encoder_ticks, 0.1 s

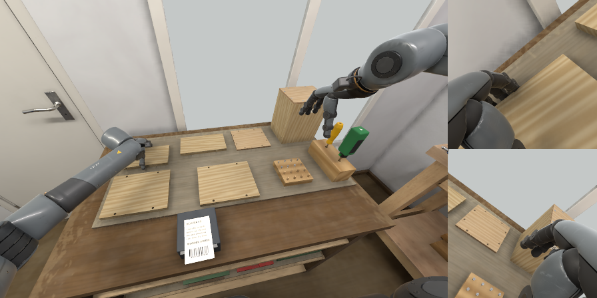R joints 25 121 -18 109 -70 52 -162, 504 -337 304, 0 0 -100, 100 0 0, 96, tips 17 -13 122, 29 106 123, 6 107 125, -18 107 121. L joints 43 47 -46 78 40 -55 41, 718 277 22, 1 -1 -100, -100 -3 -1, 96, tips 17 21 118, 30 -115 117, 6 -115 119, -19 -115 116. Torso joints 635. Base. Head -8 43. Camera 132 -11 575, 73 -10 -68, -14 -99 0
2330,3427,1838,3293,1251,2643,210,96,17,-13,122,29,106,123,6,107,125,-18,107,121,2537,2588,1521,2941,2505,1424,2513,96,17,21,118,30,-115,117,6,-115,119,-19,-115,116,635,0,0,2048,1959,2536

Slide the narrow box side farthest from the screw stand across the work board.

2329,3427,1838,3293,1251,2643,210,96,17,-13,122,29,106,124,6,107,125,-18,107,121,2538,2587,1521,2940,2504,1422,2516,96,17,16,120,30,-111,119,6,-114,119,-19,-114,116,635,0,0,2048,1959,2536
